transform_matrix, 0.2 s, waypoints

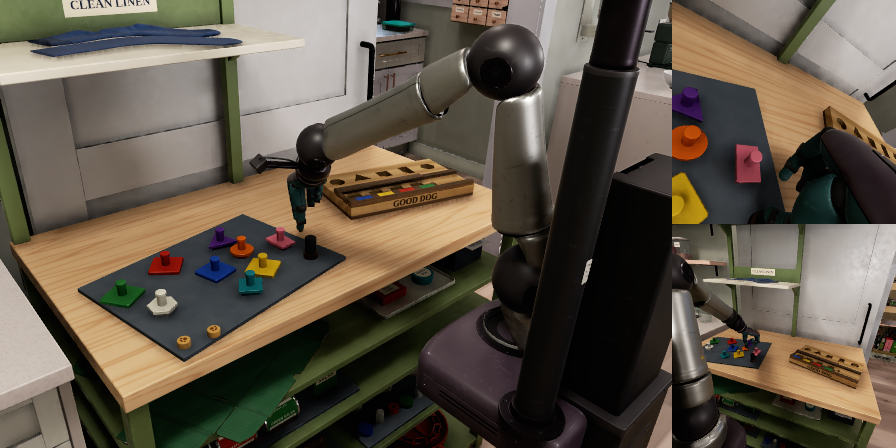R 527 110 94, 5 -2 -100, 88 -46 5, 17, tips 15 25 124, 15 70 125, 6 43 74, -10 40 66, -22 39 59. Base. Camera -322 758 625, 67 -59 -45, -66 -75 2
matrix: 0.465 0.884 0.046 0.527 0.885 -0.465 -0.023 0.110 0.001 0.051 -0.999 0.094; gripper: 0.017; thumb: 0.015 0.025 0.124; index: 0.015 0.070 0.125; middle: 0.006 0.043 0.074; ring: -0.010 0.040 0.066; little: -0.022 0.039 0.059
base: 0.000 0.000 0.000

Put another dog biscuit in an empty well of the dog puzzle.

matrix: 0.263 0.964 0.049 0.500 0.965 -0.262 -0.014 0.182 -0.001 0.051 -0.999 0.094; little: -0.021 0.039 0.059
